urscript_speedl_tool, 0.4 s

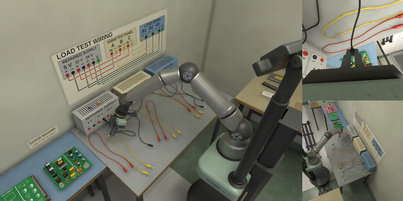R -228 964 783, -40 86 -31, 47 -9 -88, 10. Base. Camera 1868, -1 67 74, 100 1 0

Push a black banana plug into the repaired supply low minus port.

speedl(in_tool([-0.057, -0.149, 0.067, 0.74, -0.16, 1.48]), a=5)
rq_move(254)
set_base([0.000, 0.000, 0.000])
